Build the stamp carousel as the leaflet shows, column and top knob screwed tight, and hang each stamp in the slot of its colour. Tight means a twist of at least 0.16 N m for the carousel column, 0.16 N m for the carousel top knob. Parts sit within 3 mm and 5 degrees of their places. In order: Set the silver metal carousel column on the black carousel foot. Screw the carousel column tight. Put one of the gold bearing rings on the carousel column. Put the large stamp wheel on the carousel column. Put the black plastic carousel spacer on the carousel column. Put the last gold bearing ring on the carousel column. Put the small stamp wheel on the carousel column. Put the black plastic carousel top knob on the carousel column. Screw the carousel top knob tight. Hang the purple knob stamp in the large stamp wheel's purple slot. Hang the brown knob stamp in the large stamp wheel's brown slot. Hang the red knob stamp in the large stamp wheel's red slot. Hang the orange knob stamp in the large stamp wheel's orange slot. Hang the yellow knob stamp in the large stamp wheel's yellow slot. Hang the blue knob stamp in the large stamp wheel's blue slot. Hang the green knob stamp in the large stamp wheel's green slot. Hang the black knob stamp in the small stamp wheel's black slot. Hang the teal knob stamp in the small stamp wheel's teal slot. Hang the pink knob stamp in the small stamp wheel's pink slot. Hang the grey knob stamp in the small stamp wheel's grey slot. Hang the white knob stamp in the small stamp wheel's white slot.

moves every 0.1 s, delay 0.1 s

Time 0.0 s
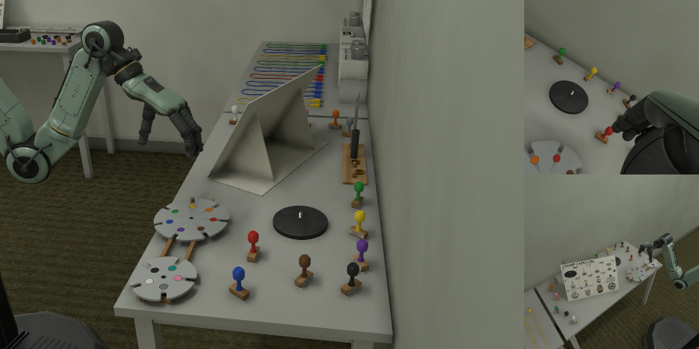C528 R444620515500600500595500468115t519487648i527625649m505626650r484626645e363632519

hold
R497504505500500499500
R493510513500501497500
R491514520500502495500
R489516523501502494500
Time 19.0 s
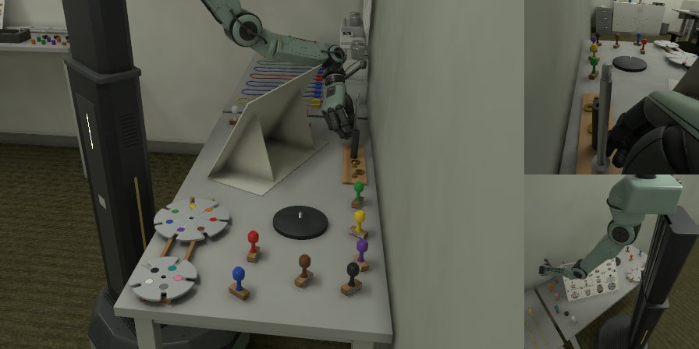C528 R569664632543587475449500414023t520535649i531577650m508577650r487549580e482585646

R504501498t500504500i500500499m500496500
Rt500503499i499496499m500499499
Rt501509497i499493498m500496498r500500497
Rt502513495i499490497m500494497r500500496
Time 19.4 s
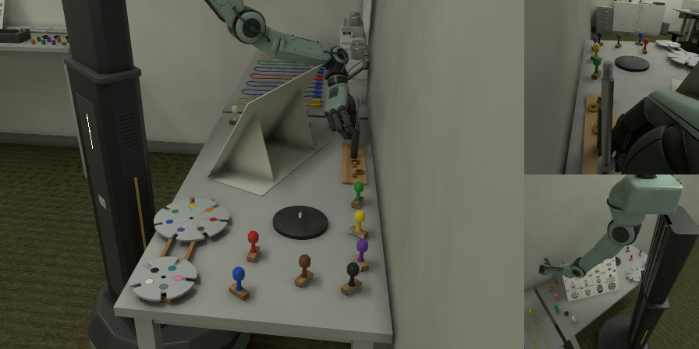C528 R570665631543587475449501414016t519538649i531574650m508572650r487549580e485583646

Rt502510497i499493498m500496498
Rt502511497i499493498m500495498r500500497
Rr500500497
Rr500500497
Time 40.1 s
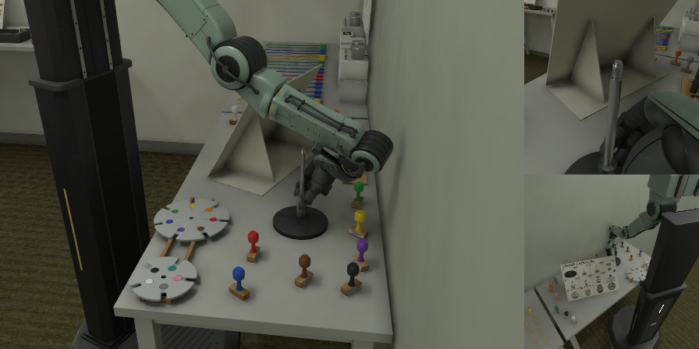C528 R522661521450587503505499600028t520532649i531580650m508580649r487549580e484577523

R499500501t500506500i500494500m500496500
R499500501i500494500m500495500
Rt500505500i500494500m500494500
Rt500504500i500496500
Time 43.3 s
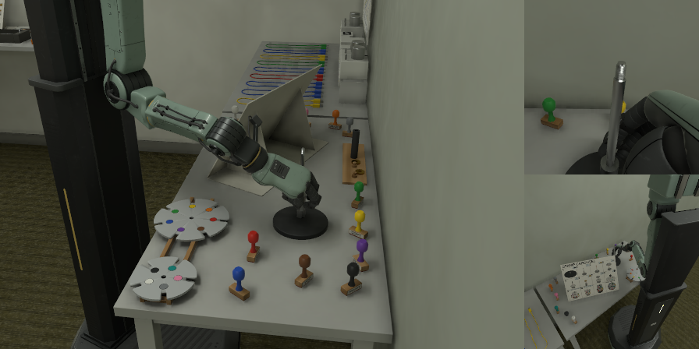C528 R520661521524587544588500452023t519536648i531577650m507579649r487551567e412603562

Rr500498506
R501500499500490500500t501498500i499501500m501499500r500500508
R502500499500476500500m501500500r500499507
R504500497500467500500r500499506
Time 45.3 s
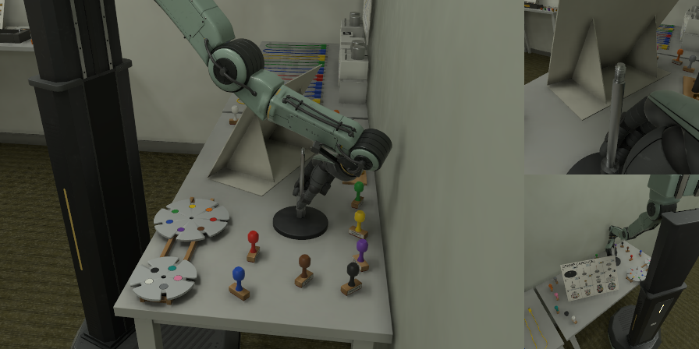C528 R521660521450586502504501600028t519532649i530579650m508580650r487549580e483578524

R502501500t500506500i500495500m500496500
Rt500506500i500495500m500496500
Rt500506500i500495500m500495500
Ri500495500m500496500
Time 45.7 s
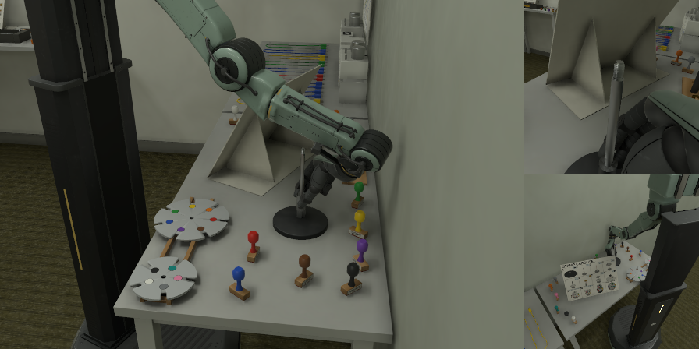C528 R522661521450587502504500600019t520537649i530575650m508576650r487549580e483578524

R499500500500503500500t500500499i500499499m500496500
R499500498500517500500t501507498i500497499m500498499r500500499
R499500496500532500500t502513496i499495498m499496498r500500496
R497500496500539500500t502518495i499492498m499495497
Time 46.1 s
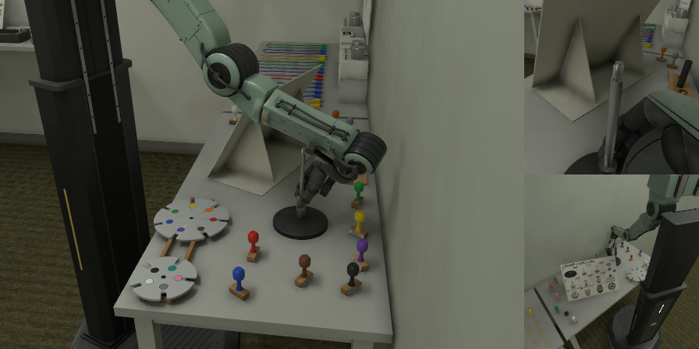C528 R522661521452587511522500598015t519539649i531573650m508573650r487549579e480581523

R496500497501541500500m499494497r500500496
R496501498501541500500t503516495i498491497r500500497
R496501499500542500500m500493497r500500497
R496501499500543500500t504516495i498491497r500500497
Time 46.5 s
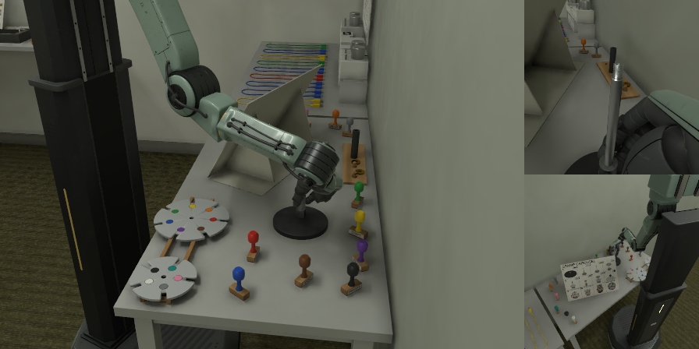C528 R521661521467587537574500567013t518541648i531573650m508573649r487549574e458594526

R496501500500543500500r500501497
R496501501500542500500
R496501501500542500500r500501497
R496501502500541500500
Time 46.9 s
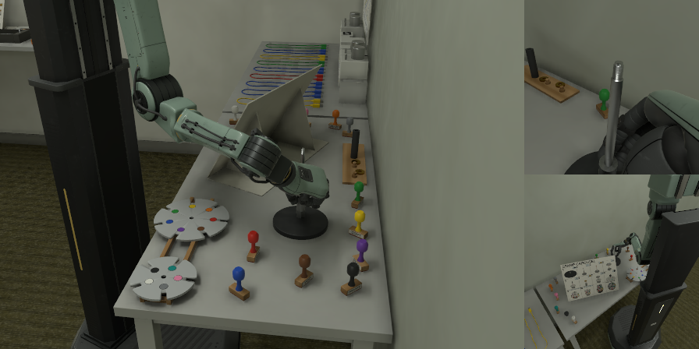C528 R521661521495587550600500509013t518540648i531573650m508573649r487550571e435603542

R497501503500538500500
R497501503500535499500t505517495r500501498
R498501503500524499500
R500501502500510500500
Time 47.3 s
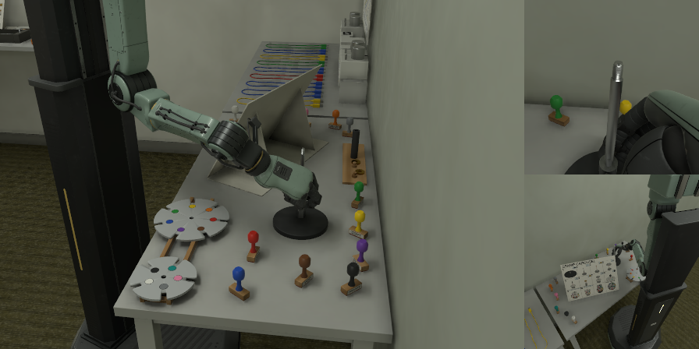C528 R520661521522586545590500456013t518541648i531573650m508574649r487551568e416604560

R501501501500502500500
hold
Rt505515496m500494498r500501500
Rt502507498i499496499m500497499
R501501501500500500500t499500500i500501500m500501500r500499500
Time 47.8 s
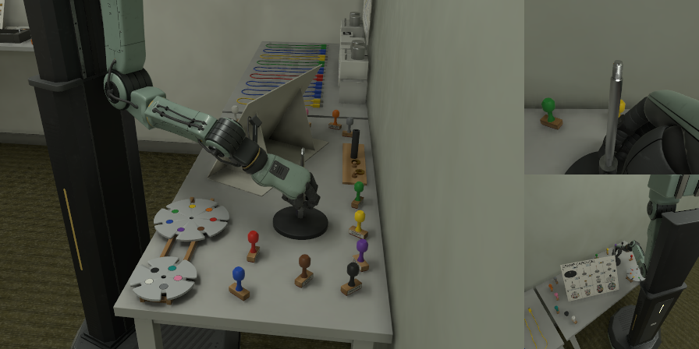C528 R520661521525586544588500452015t518540649i531573650m508574649r487552567e412603562

Rt500499500r500499500
R501501501i500501500
Rt501500500i500501500m500501500
Rt501499500i500502500m500502500
Rt501494500i500505500m500507500r500500502
Rt501493500m500508501r500499506
Rt501495500m500504501r500499506
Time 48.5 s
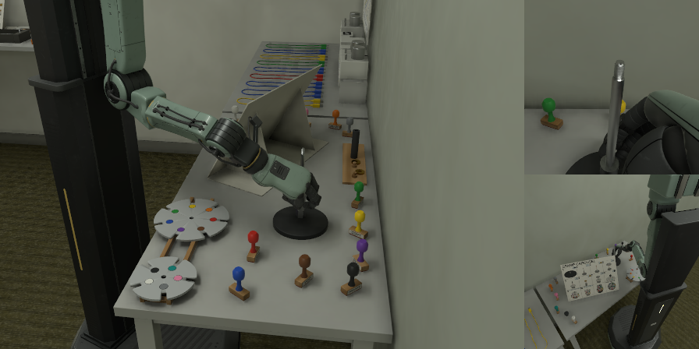C528 R520661521525586544588500452021t518537649i531576650m508577649r487551567e412603562

Rt501499500m500500501r500499507
R501500499500490500500m500498500r500499506
R502500499500476500500r500499505
R504499497500467500500r500499503
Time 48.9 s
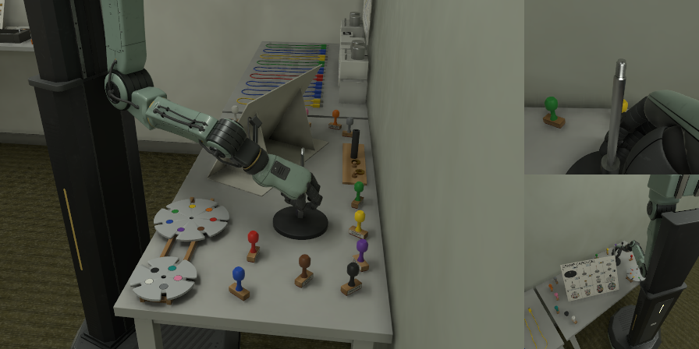C528 R520661522522586545590500457029t519532649i531579650m508581650r487549576e414604561

R505499497500462500500r500500502
R505499498500458500500
R505498499500457500500
R505498500500457500500
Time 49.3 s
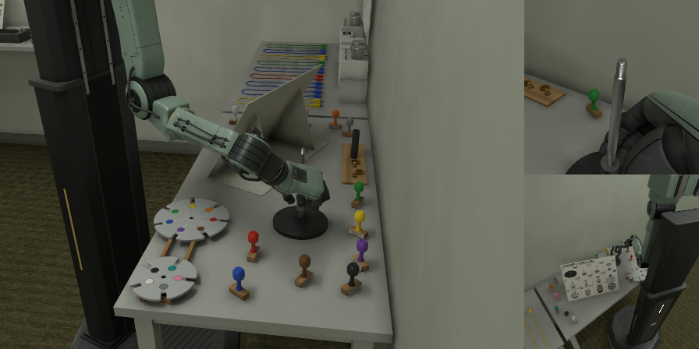C528 R521662521495587550599499511028t519533649i531579650m508580650r487549579e432603544

R505498501500457500500
R505499501500457501500
R504498502500458501500
R504498503500459500500
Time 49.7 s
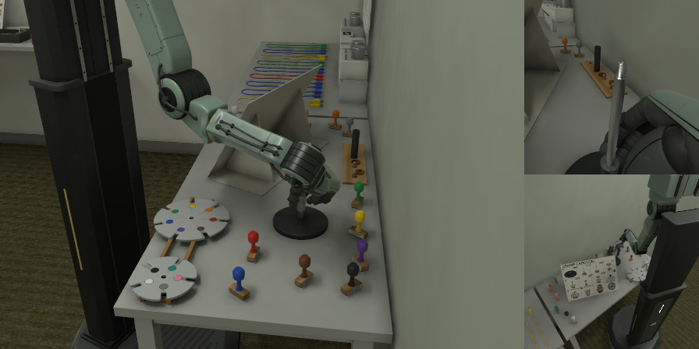C528 R521662521466587536572500569028t519533649i531579650m508580650r487549580e456595527

R503498504500459500500
R502498504500459500500
R502498503500467500500
R502499502500483500500
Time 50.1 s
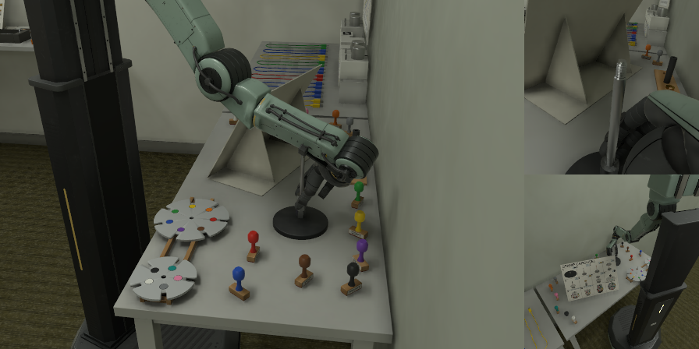C528 R521661521451587510519499598028t519533649i531579650m508580650r487549580e478581523

hold
R499499499
hold
hold
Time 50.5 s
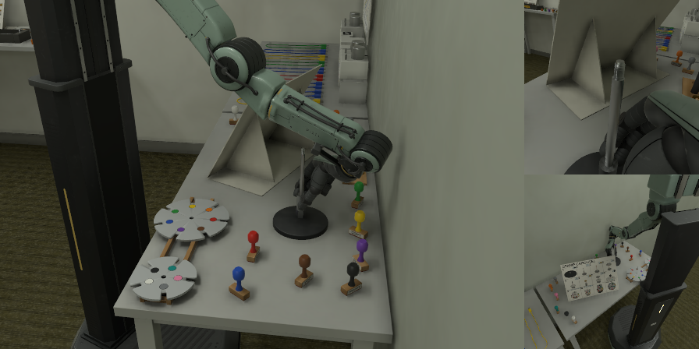C528 R522661521450587503504499600028t519533649i531579650m508580650r487549580e484578523

R501500501499500500500t500503500i500496500m500497500
Rt500505500i500494500m500495500
R500500500499501501500t500505500i500494500m500495500
Rt500505500i500494500m500495500
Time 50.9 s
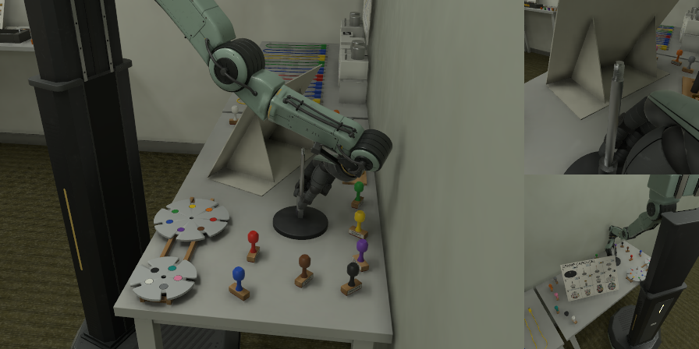C528 R522661522450587502504500600023t519535649i531576650m508578650r487549580e483578524

R500500500500500500500t500504500m500495500
R500500500500502499500t500502499i500498499m500499499
R499500498500517500500t501508497i499495498m500497498r500500498
R498500496500533500500t502514495i498493497m500494497r500500496
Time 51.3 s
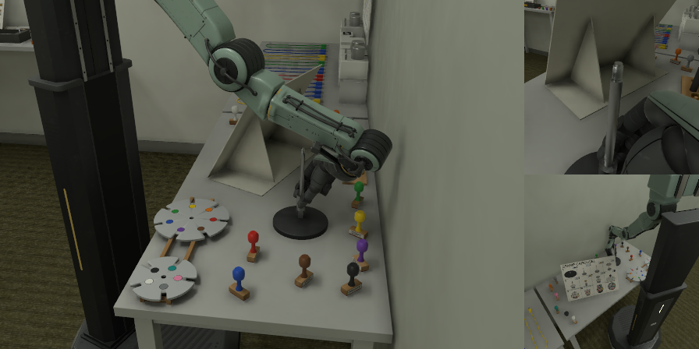C528 R522661522450587502505501600016t519538649i531573651m508574651r487549580e483579524

R497500496500539499500t502516495i498492497
R497500496500540499500i498491497m500493497r500500496
R497500497501541500500r500500497
R497500498500541500500r500500497
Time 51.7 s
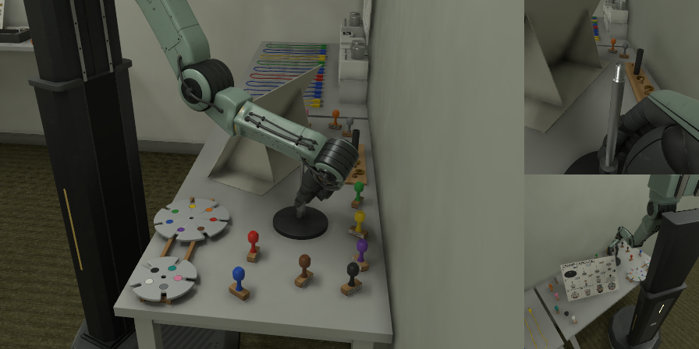C528 R521661521459587528557501582013t518540648i531572650m508573649r487549575e463591525

R496500499500542500500r500501497
R495500499500542499500
R495500500500542499500t504515496r500501497
R496501501500542500500
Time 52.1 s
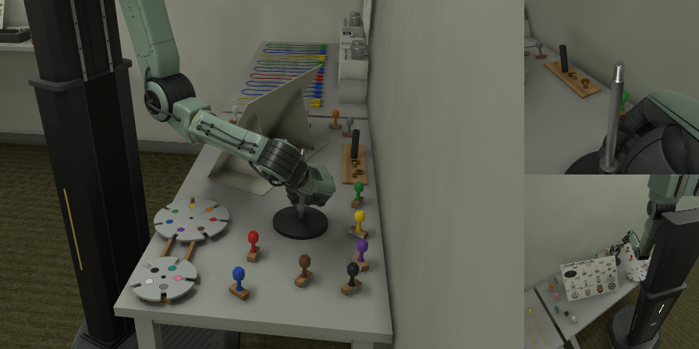C528 R521661521484587547595500532013t518540648i531572650m508573649r487550571e440601537

R496501502500541500500r500501497
R496501502500538500500
R497501503500535500500
R498500503499524499500
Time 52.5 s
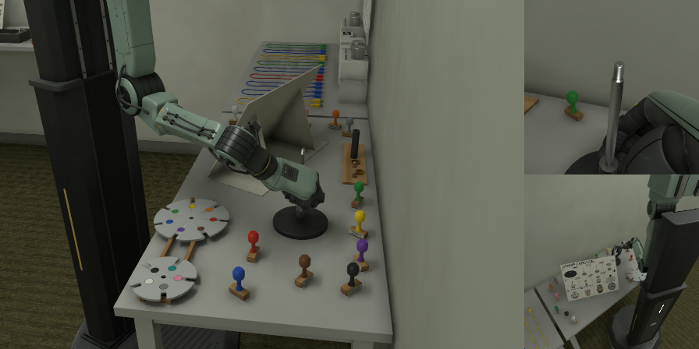C528 R520661521514587548596501471013t518540648i531572650m508573649r487551568e419604556

R499500502499510499500
hold
hold
Rt503509497i499494498m499495498r500501500
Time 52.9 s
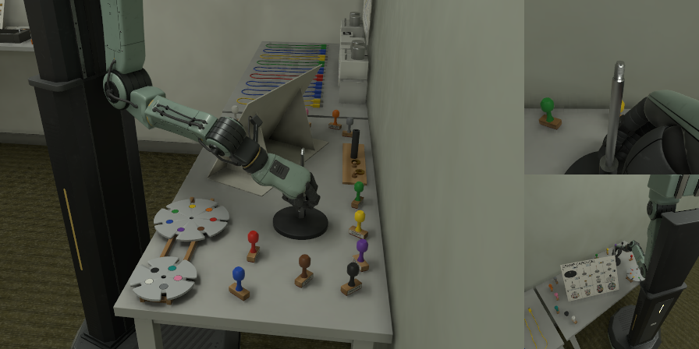C528 R520661521525587543587500451013t518540648i531572650m508573649r487551568e412603562

Rt501502500i500499500m500499500r500501500
Rt500499500i500501500m500501500r500499500
Rr500499500
Ri500501500m500501500
Rt500499500i500501500m500501500
Rt500497500i500504500m500504500
Rt501494500i500506500m500506500r500499504
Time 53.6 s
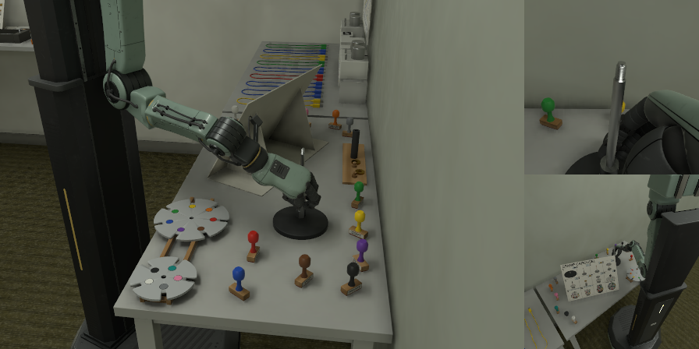C528 R520661521525587543587500451018t518538648i531574650m508575649r487551568e412603562

Rt501495500m500506500r500499506
Rt501497500m500502500r500498509
R501500499500496500500r500499507
R502501499500483500500r500499505
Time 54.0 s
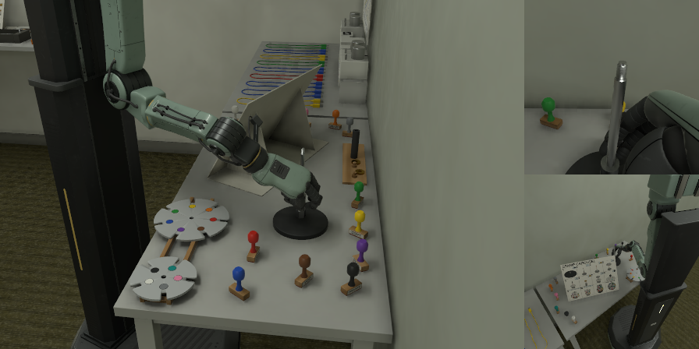C528 R520661522524587543588500452029t519532648i531580650m508581649r487549576e412603562

R503501498500471501500
R504499497500464501500
R505499497500460500500r500500501
R505499498501458500500
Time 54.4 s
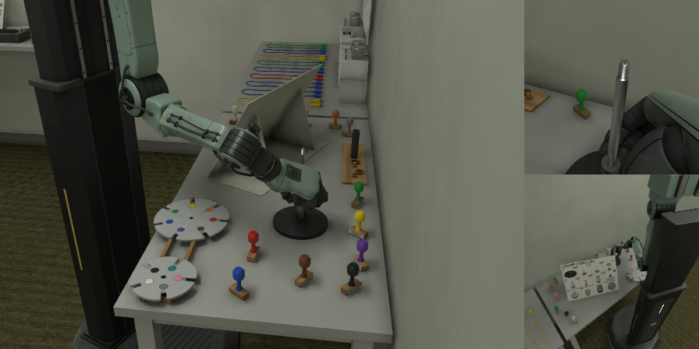C528 R521661521503587549600500495029t519532648i531580650m508580649r487548579e424604552

R504498500501457501500
R504498501500457501500
R505498501500458500500
R505498501500459500500
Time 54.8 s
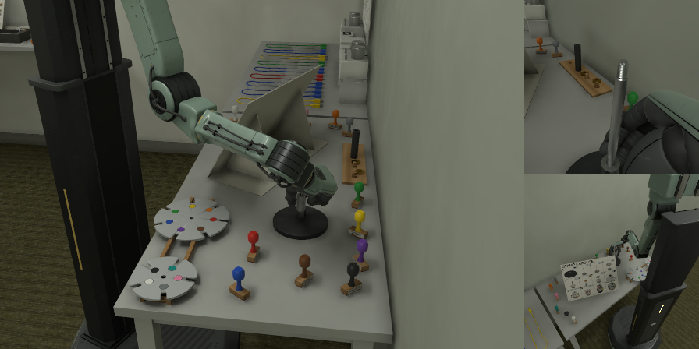C528 R521661521472587541583500556029t519532648i531580650m508580649r487548580e446599533

R504499502500459501500
R503499503500460501500
R503499504500460500500
R502499504499460500500
